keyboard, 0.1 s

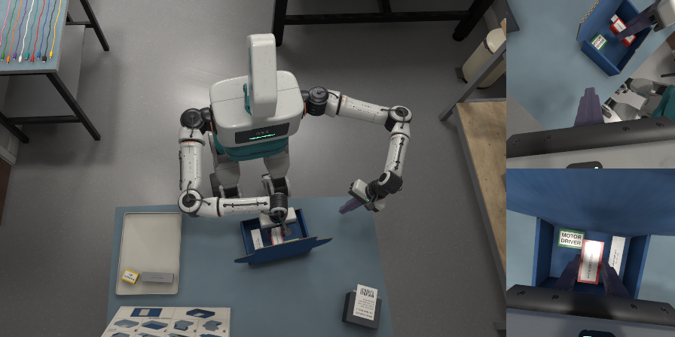R 128 1561 373, 4 99 -17, -98 0 -22, 46. L 381 1483 451, -41 91 -10, -82 -33 47, 0. Base. Camera 1654, 2 92 39, 100 -2 0

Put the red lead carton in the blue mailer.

R> f16 x9
